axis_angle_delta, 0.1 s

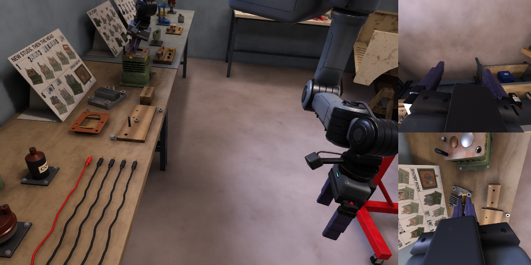R 140 -590 235, 11 -36 -93, -72 61 -32, 8. L 361 441 193, 13 -4 -99, 87 48 9, 94. Base. Camera 881 488 673, -63 -54 -57, -69 72 8

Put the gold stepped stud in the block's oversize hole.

right position: -4.5 -3.5 0.5; rotation: 0.37 0.60 0.71 10.6; gripper: 0.0
left position: 0.0 0.0 0.0
base: 0.0 0.0 0.0
